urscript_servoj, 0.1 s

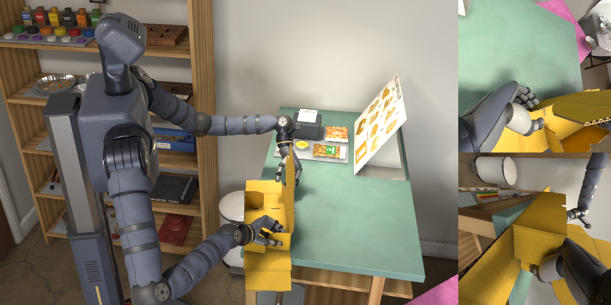R joints 6 47 -44 116 7 -24 -35, 482 -147 876, 82 -9 -56, 12 99 1, 0, tips 11 39 124, 22 51 126, 4 50 123, -12 50 120, -28 49 109. L joints 40 21 -28 65 74 -85 34, 554 107 915, -58 -68 -46, -74 21 63, 30, tips 15 -24 124, 21 -69 125, 4 -69 125, -12 -70 122, -27 -72 109. Torso joints 775. Base. Camera 208 -1282 1951, 9 84 -54, 99 -12 -2
servoj([0.0977, 0.8166, -0.7697, 2.0215, 0.1287, -0.4260, -0.6056]) # right
rq_move(255) # right
set_thumb([0.011, 0.039, 0.124]) # right
set_index([0.022, 0.051, 0.126]) # right
set_middle([0.004, 0.050, 0.123]) # right
set_ring([-0.012, 0.050, 0.120]) # right
set_little([-0.028, 0.049, 0.109]) # right
servoj([0.6955, 0.3748, -0.4954, 1.1377, 1.2937, -1.4881, 0.5908]) # left
rq_move(176) # left
set_thumb([0.015, -0.024, 0.124]) # left
set_index([0.021, -0.069, 0.125]) # left
set_middle([0.004, -0.069, 0.125]) # left
set_ring([-0.012, -0.070, 0.122]) # left
set_little([-0.027, -0.072, 0.109]) # left
set_torso([0.775])
set_base([0.000, 0.000, 0.0000])

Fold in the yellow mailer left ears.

servoj([0.0784, 0.8029, -0.7671, 1.9743, 0.1020, -0.3728, -0.6128]) # right
rq_move(254) # right
set_thumb([0.020, 0.076, 0.103]) # right
set_index([0.018, 0.026, 0.114]) # right
set_middle([0.005, 0.043, 0.120]) # right
set_ring([-0.012, 0.048, 0.119]) # right
set_little([-0.026, 0.047, 0.109]) # right
servoj([0.5975, 0.4242, -0.4821, 1.3243, 1.2707, -1.4596, 0.6825]) # left
set_thumb([0.015, -0.024, 0.125]) # left
set_middle([0.004, -0.069, 0.126]) # left
set_torso([0.774])
set_base([0.000, 0.000, -0.0002])
